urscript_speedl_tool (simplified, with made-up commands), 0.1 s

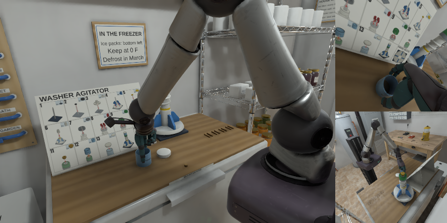R -107 376 620, 0 100 0, -12 0 99, 66, tips 15 6 124, 24 87 125, 6 88 125, -10 40 66, -22 39 59. Base. Camera 432, -1 33 95, 100 4 0

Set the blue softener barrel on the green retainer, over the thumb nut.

speedl(in_tool([0.000, 0.000, 0.000, 0.00, 0.00, 0.00]), a=5)
rq_move(94)
set_thumb([0.002, 0.048, -0.004])
set_index([0.000, -0.048, 0.000])
set_middle([0.000, -0.048, 0.000])
set_ring([0.000, 0.000, 0.000])
set_little([0.000, 0.000, 0.000])
set_base([0.000, 0.000, 0.00])
